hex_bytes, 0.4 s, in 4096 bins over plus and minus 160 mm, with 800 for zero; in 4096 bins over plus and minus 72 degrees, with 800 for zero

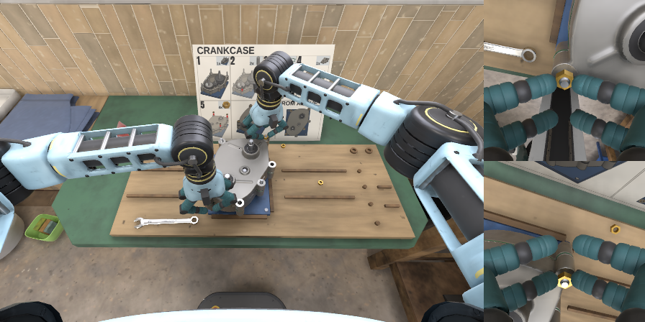R 63 503 447, -2 100 8, 95 0 31, 11, tips 19 -13 109, 19 14 110, -19 14 109, -19 -13 109. L -77 503 217, 2 100 -8, 97 0 22, 10, tips 19 13 108, 19 -14 109, -19 -13 109, -19 13 109. Base. Head 0 55. Camera 606, 0 82 57, 100 0 0

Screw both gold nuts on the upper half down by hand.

7F382E7FF7EB7FB90FFFF8008558018007AD7FA8008137F68007FD7F38107D67FC817806917F838017B87FC8007FC80280084D8008007B3800800800800800800
